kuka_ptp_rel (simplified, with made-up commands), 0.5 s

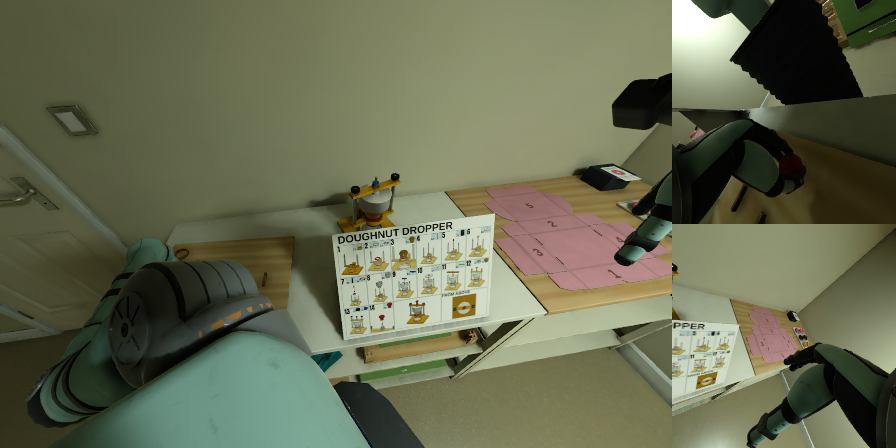R joints 137 46 -92 107 -110 92 -118, 404 10 482, 0 0 -100, 100 0 0, 81, tips 13 -10 103, 18 89 104, 3 90 105. L joints -46 26 58 89 138 -138 -69, -55 544 60, 0 0 -100, -47 88 0, 24, tips 12 -21 104, 18 -58 106, 3 -58 105. Torso joints 320. Base. Head 52 41. Camera 69 68 655, 42 59 -69, 79 -61 -4

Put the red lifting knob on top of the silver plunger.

L: PTP_REL {A1 -1.15, A2 1.43, A3 -0.50, A4 2.95, A5 1.59, A6 2.42, A7 3.42}
L: GRIP(9.7)
L: SET_thumb({thumb_x 0.1, thumb_y 3.5, thumb_z 1.2})
L: SET_index({index_x 0.3, index_y -2.9, index_z 0.6})
